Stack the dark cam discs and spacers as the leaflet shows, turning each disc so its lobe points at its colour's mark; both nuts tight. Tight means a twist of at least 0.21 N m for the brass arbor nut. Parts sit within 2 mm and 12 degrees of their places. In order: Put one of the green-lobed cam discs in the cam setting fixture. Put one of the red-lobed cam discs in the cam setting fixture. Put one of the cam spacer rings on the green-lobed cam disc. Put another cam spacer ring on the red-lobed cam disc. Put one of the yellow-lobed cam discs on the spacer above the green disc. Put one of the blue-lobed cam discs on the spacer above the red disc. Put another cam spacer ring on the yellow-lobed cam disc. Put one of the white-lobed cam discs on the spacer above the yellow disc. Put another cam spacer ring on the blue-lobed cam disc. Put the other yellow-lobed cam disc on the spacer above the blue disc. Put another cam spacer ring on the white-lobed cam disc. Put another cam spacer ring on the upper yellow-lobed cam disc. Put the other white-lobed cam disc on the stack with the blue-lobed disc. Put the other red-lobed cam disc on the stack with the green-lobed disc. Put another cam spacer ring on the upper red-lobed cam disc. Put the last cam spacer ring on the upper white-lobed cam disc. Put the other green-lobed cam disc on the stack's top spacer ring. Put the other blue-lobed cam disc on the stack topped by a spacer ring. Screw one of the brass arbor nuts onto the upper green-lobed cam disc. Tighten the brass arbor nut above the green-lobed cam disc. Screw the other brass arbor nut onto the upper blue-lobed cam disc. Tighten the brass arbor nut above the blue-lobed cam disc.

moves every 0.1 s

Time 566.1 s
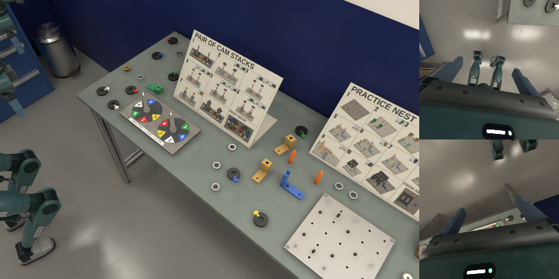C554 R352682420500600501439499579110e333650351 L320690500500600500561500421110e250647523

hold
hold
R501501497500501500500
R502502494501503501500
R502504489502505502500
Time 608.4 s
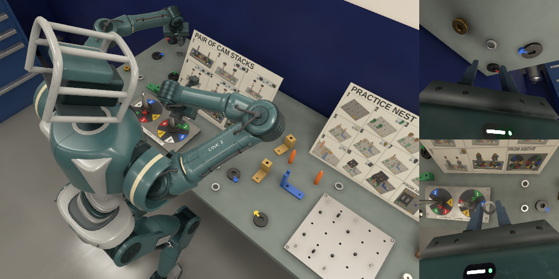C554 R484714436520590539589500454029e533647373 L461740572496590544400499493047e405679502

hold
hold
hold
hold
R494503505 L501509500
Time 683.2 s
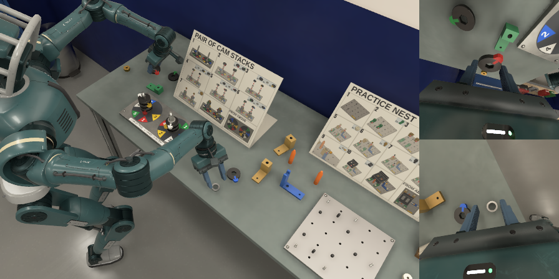C554 R508747385524590463416501446047e454671349 L440735518466590527439501421049e391673535

L507491476500549501500e504487493
L509491475500549500500e502489495
L509491475499549500500e500490497
L510492474499549500500e498491498
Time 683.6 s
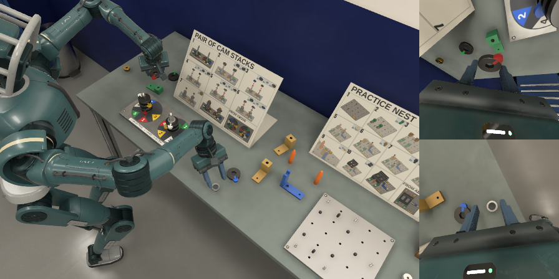C554 R508747385524590463416500446047e454671349 L443731508492590543402500481049e392668532

L510492473500549500500e497491499
L510492472500549500500e495492501
L511492471500549500500
L512493470500549500500
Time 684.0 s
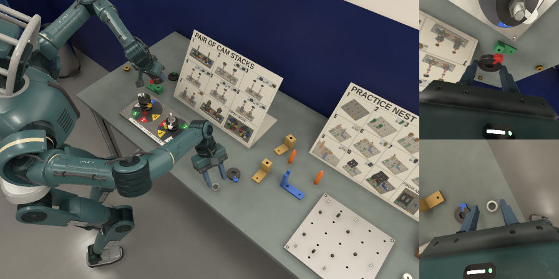C554 R508747385525590463416501446047e454671349 L448728496522590538413501550049e391665533

L512494469500549500500
L513493466500549500500
L514494463500549500500e497501503
L516493458500549500500e503500497
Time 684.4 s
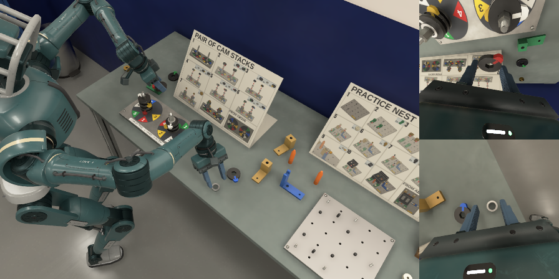C554 R508747385525590463416501446047e454671349 L454726481542590514467500594049e389666534

L519493451500549500500e510502493
L521493445500542500500e521503483
L522494440500531500500e530501471
L520494446500518500500
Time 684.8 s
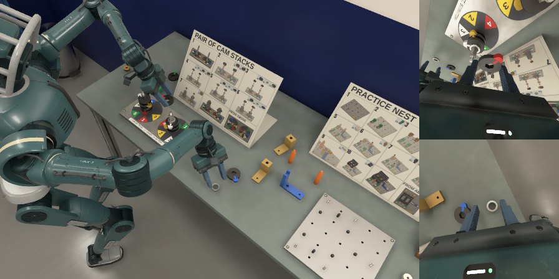C554 R508747385524590463416500446047e454671349 L463723458543590491520500598049e397666527

L514496459
R500499500 L508498477499501500500
L503499491
hold
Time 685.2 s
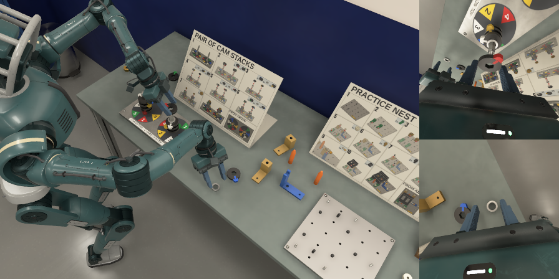C554 R508747385525590463416501446047e454671349 L466722450543590489523501597049e404666519

hold
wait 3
L499510500501501500500
L497519500501502500500
L498519500
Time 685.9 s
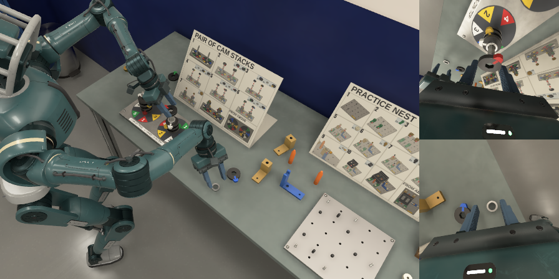C554 R508747385524590463416501446047e454671349 L465726449543590490524500597049e404668519

R500502500 L499513501
R498511499 L500514500
R497520498 L499518500
R498521498499500501500e503517499 L500518500
